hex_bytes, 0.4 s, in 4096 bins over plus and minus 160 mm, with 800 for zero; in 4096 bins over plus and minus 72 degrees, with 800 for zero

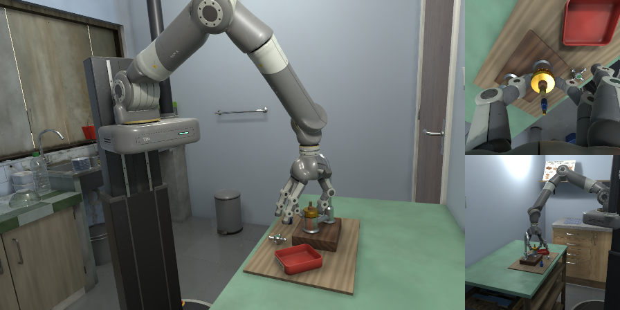R 217 358 842, 0 100 0, -98 0 -22, 39, tips 0 -31 175, 30 96 176, 0 30 177, -30 95 176. Base. Camera 473, -1 20 98, 100 8 0

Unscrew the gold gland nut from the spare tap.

8018087F28097F8A5FB2080070284580080080080096F871800800800800800800
